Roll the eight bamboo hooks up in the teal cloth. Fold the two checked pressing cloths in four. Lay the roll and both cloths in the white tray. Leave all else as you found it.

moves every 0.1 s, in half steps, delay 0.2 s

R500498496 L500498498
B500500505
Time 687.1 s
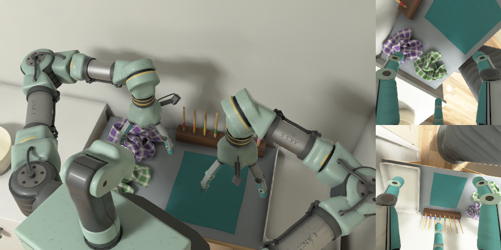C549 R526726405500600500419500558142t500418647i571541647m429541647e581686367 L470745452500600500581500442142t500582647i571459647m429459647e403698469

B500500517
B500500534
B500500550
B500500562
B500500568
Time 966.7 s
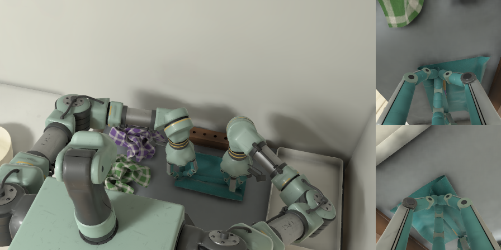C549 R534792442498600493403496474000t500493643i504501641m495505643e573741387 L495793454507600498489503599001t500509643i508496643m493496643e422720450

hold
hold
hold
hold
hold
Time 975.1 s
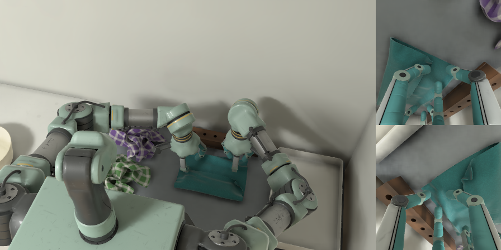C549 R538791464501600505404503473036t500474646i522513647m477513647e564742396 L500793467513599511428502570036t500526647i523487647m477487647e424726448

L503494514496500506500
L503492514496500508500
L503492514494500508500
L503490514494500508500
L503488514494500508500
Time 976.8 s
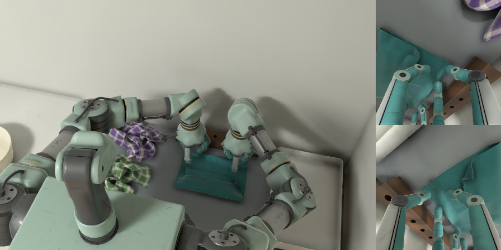C549 R538792464501600504404502473036t500474646i522513647m477513647e563742397 L502792473504600503428501570036t500526647i523487647m477487647e435721446

R498510500496500500500 L496510498496500502500
R500510500496500500500e480508509 L496510498496500504500
R498508500496500500500 L496510500
R498506500 L498506500498500502500
hold
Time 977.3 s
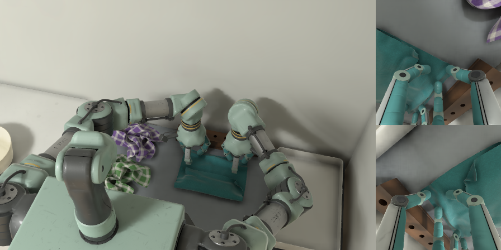C549 R539795465500600500404500473036t500474646i522513647m477513647e561743398 L502795473502600500429501570036t500526647i523487647m477487647e438722445

hold
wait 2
R498498498 L496500498
R498502498 L496502498
R498504498 L496504498
R498506498 L496506498
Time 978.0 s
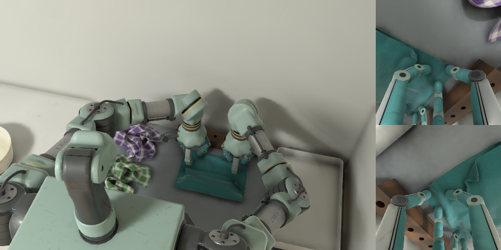C549 R538795465500600500404500473036t500474646i522513646m478513646e560743398 L502795474502600500429501570036t500526646i522487647m477487647e438722444

hold
R498504498
hold
Lm501500500
Rt500506498i492495497m508495497 L498504498t500495498i493504497m508504497
Rt500513495i483491493m516491493 L498504496t500489496i486508494m514508494
Rt500517493i479488489m521488489 Lt500486494i482511491m518511491
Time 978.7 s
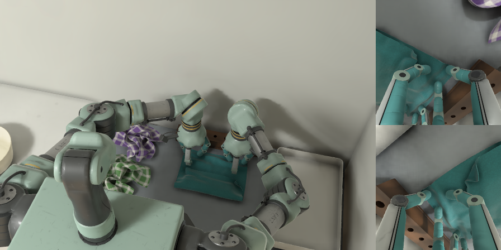C549 R538795465500600500404500473035t500475646i522513646m478513646e560743398 L502795474502600500429501570035t500526646i522487646m478487647e439722444

Rt500515494i482490490m518489490 L498502496t500487495i484510491m516510491
R496496496t500508498i492495496m509495496 L498500496t500491497i489506495m511507494
R496498496t500501501i497499500m504499500 L498500496t500498501i497501501m502501501
R496502498t500499502i499501502m501501502 L498502496t500501502i501499502m499498502
R496504498t500498502i501501502m499502502 L498504498t500502502i502498503m497497503
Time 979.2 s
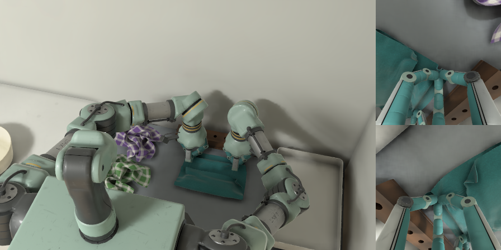C549 R538796465500600500404500473003t500489642i508504640m492503640e560744398 L502796473501600500429501570000t500511641i506497639m495498639e439723444

R496508498t500497502i502502502m498502502 L498506498t500502502i503498503m496497503
Rt500496503i503502502m497502502 Lt500503503i503498503m496497504
R496506498i503502503m496502503 Lt500504503i504498502m496497503
Rt500495503i504503503m496503503 Lt500505503i504498502
R496506498t500494503i504503503m495503503 Lt500506503i505497502m496497502
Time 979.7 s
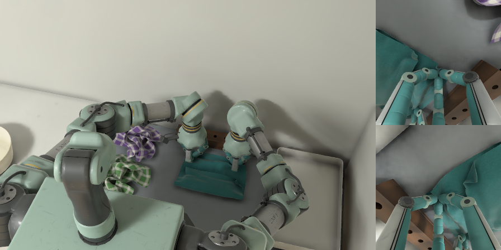C549 R538796465501600501404501473006t500489643i510505643m491505643e560744398 L503796473502600500429501570005t500511643i509495643m491495643e439723444

R496506498t500493503i506504503m493504503 L498506498t500508503i506496503m494496503
Rt500492503i508505503m492505503 Lt500509503i508495503m492496503
R498504498t500492503i508505503m492505503 L498506498t500509503m492496503
Rt500492503i508505503m492505503 L498506498t500509504i508495503m492495503
Rt500495502i504503502m497503502 Lt500506503i505497502m496497502
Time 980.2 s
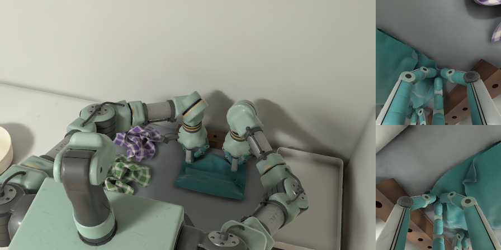C549 R538796465500600501404500473016t500484645i514508645m486508645e560744398 L503796473502600500429501570014t500515644i513493644m487493645e439723444

R498506496t500501500i497499499m503499499 L496504498t500501501i498501500m502501500
R496506496t500506498i491495496m509495496 L496506498t500496499i492504497m509504497
Rt500511496i485492493m515492493 Lt500492497i487507494m513507493
Rt500511495i485491492m515492492 L498504496t500491496i487507493m513507492
Rt500511495i486492491m514492491 Lt500492497i489506494m511506494
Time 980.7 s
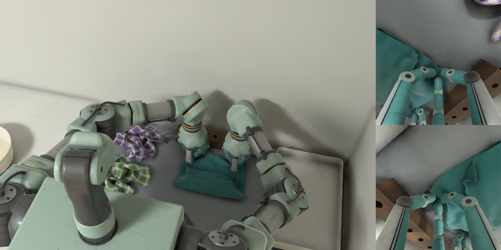C549 R538796465500600500404501473003t500490642i508504642m492504642e560744398 L503796473501600500429501570001t500510642i507495642m494497642e439723444

R494500496i485492491m515492491 Lt500492497i488507493m511506494
R494502496t500511495i485492490m515492490 L500502496t500489495i485509490m513506492
Lt500490495i486509491m511505493
Rt500510495i486492491m514493491 L500504496t500492496i488508493m509504495
R496504498t500509496i487493492m513493492 Lt500494498i491506495m506503497
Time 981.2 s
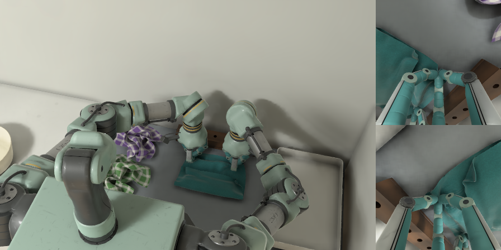C549 R538796465501600500404501473002t500490643i508504643m493504642e560744398 L503796473502600500429501570000t500509643i507495642m497499641e439723444

Rt500508496i488494493m511494493 Lt500495498i493505496m505501498
R496506498t500510495i486492491m514493491 Lt500494498i491506495m506502497
Rt500515492i480489486m520489486 L498506496t500491495i488508492m509504494
R494504498t500517490i478487483m522488483 L500504494t500488494i485510490m513506492
Rt500518489i477487482m523487482 Lt500482489i477514482m520510484
R492504496i476486481m524487481 Lt500481488i476515481m520511483
L500506494i476515480m521511482
R492504496 Lt500481488
L500504494
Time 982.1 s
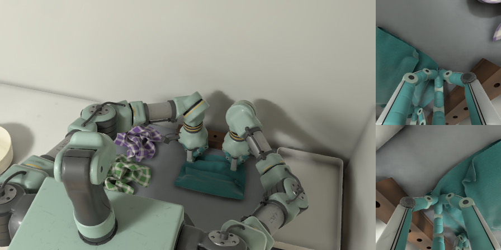C549 R537796465501600501404501473002t500490643i507504643m493503643e559744398 L503796473502600500428501570000t500509643i507495643m497500641e440723444

L500504494
R494504498
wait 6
R494498496 L498498494
R494492494 L498490494498500498500
R494484492 L496484492
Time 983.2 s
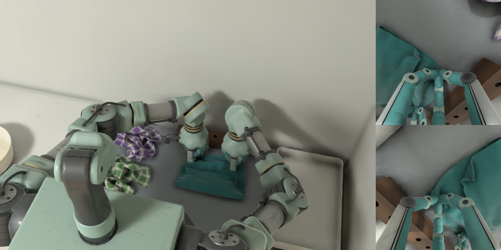C549 R537796465501600500404501473002t500490643i507504643m493503643e559744398 L504796472502600500429501570000t500509643i507495643m497500641e440723444

R496478490 L494478492498500496500
R496474490t500519489 L492476490
R497474488 L492474490
R497476488498500502500t500519488 L492476490500502496500
R497476488 L492476490
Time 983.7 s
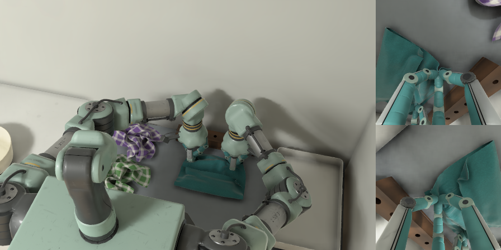C549 R536793463500600500404500473002t500491643i507504643m493504643e561742398 L503793471503600499429503570000t500509643i506495643m497499641e437721445

R497476488i475486480 L492478490498500496500
R497474486 L493476488
R497474484 L493476488498500498500
R495474482 L493474486
R495476482 L493474484500500498500
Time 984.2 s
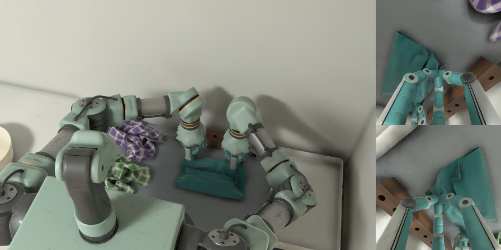C549 R536788461499600499404499473002t500491643i507504643m493504643e564740397 L502788469505600498429505570000t500509643i506495643m497499641e433719447

R495476482 L491476482
R495476480 L491478482498500496500
R493476480 L491478482
R495478480 L491478482
R495480480 L493480482500500498500
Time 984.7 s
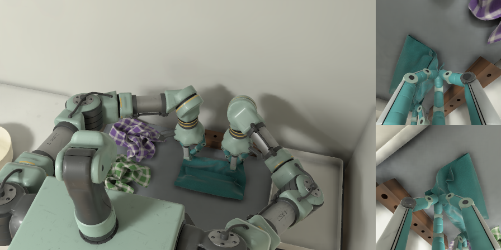C549 R535784457499600499404499473002t500491643i507504643m493504643e568737396 L501784466507600498429507570000t500509643i506495643m497499641e429718448

R495482482 L491482484500500498500
R495482482 L493484484
R495484482 L493484484
R495484482 L493484482
R495484482 L493484482
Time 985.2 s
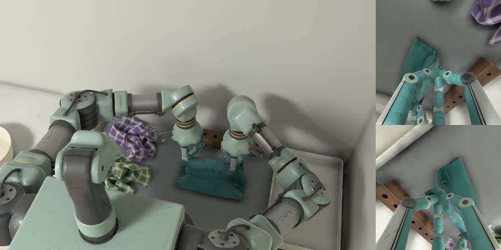C549 R535781454499600499404499473002t500491643i507504643m493504643e571735395 L500781463508600498429508570000t500509643i506495643m497499641e426716449

R495484482 L493486482
R495486482 L493486484
R495488482 L491488484
R495488482 L493488484
R493488482 L493490482
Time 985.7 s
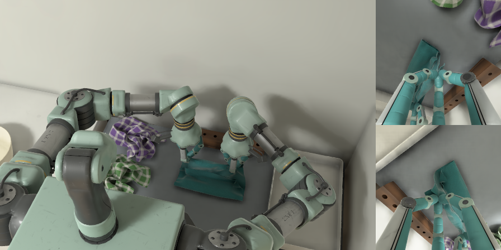C549 R534779450499600499404499473002t500491643i507504643m493504643e573733393 L499778460508600498429508570000t500509643i506495643m497499641e425715450

R493490482e502504496 L493490482
R493492482 L493490484
R495494486 L495492488
hold
R498496496
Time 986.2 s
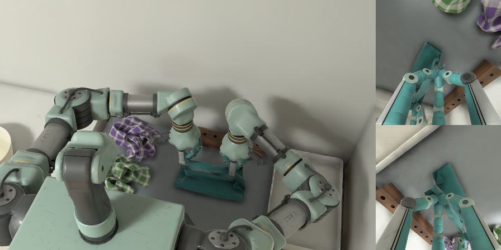C549 R533777447499600499404499473002t500491643i507504643m493504643e575733392 L498777457508600498429508570000t500509643i506495643m497499641e423715450

hold
hold
hold
hold
hold
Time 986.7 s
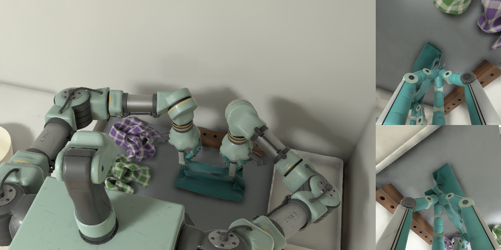C549 R533777447499600499404499473002t500491643i507504643m493504643e575732392 L498777456508600497429508570000t500509643i506495643m497499641e423715450

hold
hold
hold
hold
hold
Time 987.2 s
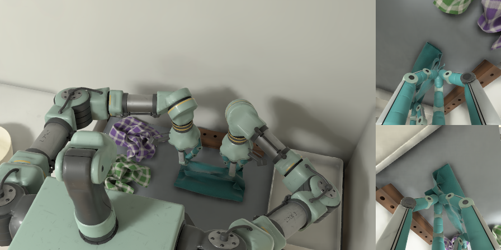C549 R533777447499600499404499473002t500491643i507504643m493504643e575732392 L498777456508600497429508570000t500509643i506495643m497499641e423715450

hold
hold
hold
hold
hold
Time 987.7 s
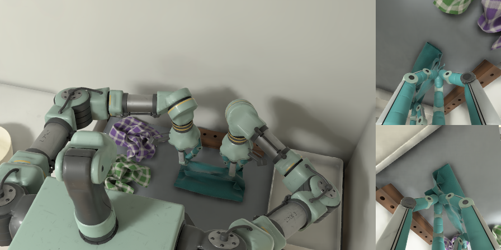C549 R533777447499600499404499473002t500491643i507504643m493504643e575732392 L498777456508600497429508570000t500509643i506495643m497499641e423715450

hold
hold
hold
hold
hold
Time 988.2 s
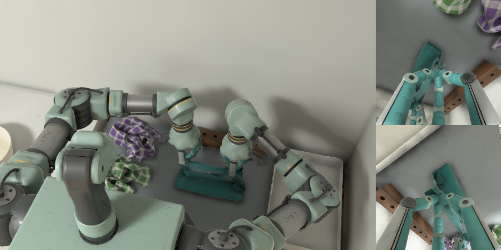C549 R533777447499600499404499473002t500491643i507504643m493504643e575732392 L498777456508600497429508570000t500509643i506495643m497499641e423715450

hold
hold
hold
hold
R496494496 L496494496
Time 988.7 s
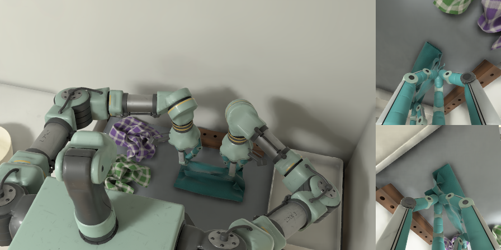C549 R533777447499600499404499473002t500491643i507504643m493504643e575732392 L498777456508600497429508570000t500509643i506495643m497499641e423715450

R496490492 L496492492
R496488490 L494488490
R497486488 L495488488
R496486490 L494488490
R496486490 L495488488
R496488490 L494488490
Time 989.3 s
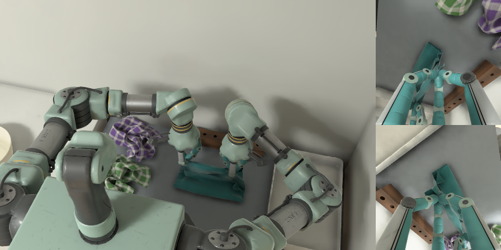C549 R533776445499600499404499473002t500491643i507504643m493504643e576731392 L498775455508600498429508570000t500509643i506495643m497499641e423714451

R497488488 L494488490
R495488488 L494488490
R497488488 L495488488
R496488490 L495488488
R496486490 L495488488
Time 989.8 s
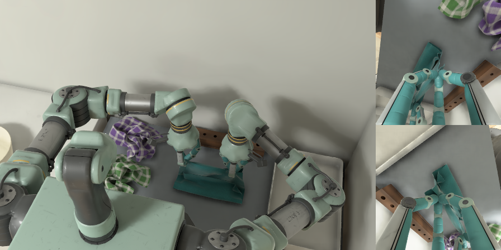C549 R533774443499600499404499473002t500491643i507504643m493504643e577729391 L497773453508600498429508570000t500509643i506495643m497499641e422713451

R494486490 L497488488
R494486490 L497488488
hold
hold
L496496498
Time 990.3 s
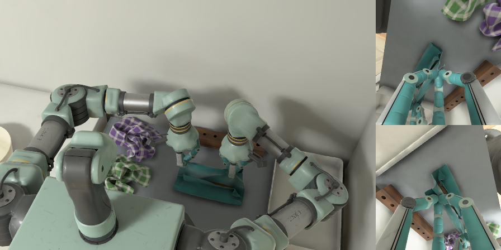C549 R532772442499600499404499473002t500491643i507504643m493504643e578728391 L497772451508600498429508570000t500509643i506495643m497499641e421712451

hold
hold
hold
hold
hold
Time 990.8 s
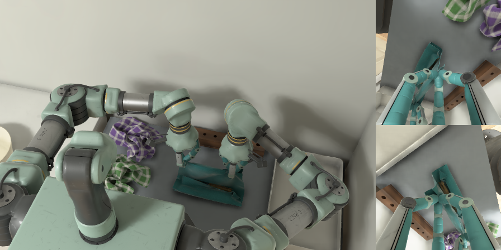C549 R532772442499600499404499473002t500491643i507504643m493504643e578727391 L497771451508600497429508570000t500509643i506495643m497499641e421712451

hold
hold
hold
hold
hold
